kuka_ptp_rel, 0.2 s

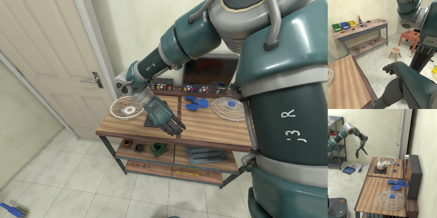R joints 136 1 -138 97 -43 99 52, 440 -99 262, 32 -54 -78, -92 -36 -13, 96, tips 15 -12 123, 21 106 124, 4 106 125, -13 107 122, -28 104 102. Torso joints 712. Base. Camera 136 -13 590, 74 -10 -67, -14 -99 0

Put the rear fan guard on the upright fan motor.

PTP_REL {A1 -3.22, A2 1.29, A3 1.71, A4 -0.62, A5 2.93, A6 -8.41, A7 2.90}
